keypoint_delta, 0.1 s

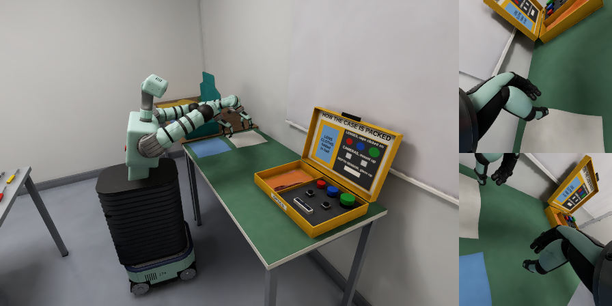R -39 616 1438, 0 100 0, 89 0 -46, 25, tips 13 21 104, 18 59 105, 4 58 105. L 92 614 1556, 1 100 1, -89 0 46, 26, tips 13 -20 105, 18 -58 106, 3 -59 105. Base. Camera 1556, -2 46 89, 100 4 0

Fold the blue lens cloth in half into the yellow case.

R499500501497499501505499497t500500500i500500500m500500500 L499500501497499501505499497t500500500i500500500m500500500 B495508506
